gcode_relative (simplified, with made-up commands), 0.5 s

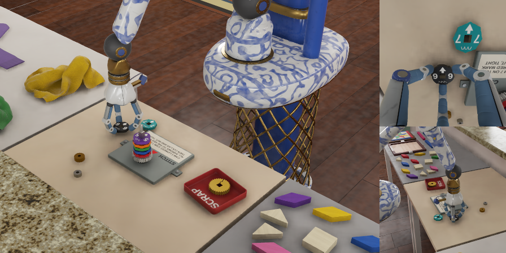R 459 -144 21, 1 0 -100, 50 87 0, 42, tips 0 -29 146, 25 14 146, -25 15 146. Base. Camera 1387 925 980, -62 -54 -56, -66 75 2

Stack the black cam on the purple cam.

G91 G1 X15.0 Y36.4 Z77.7 A0.0 B0.0 C0.0 S27.1
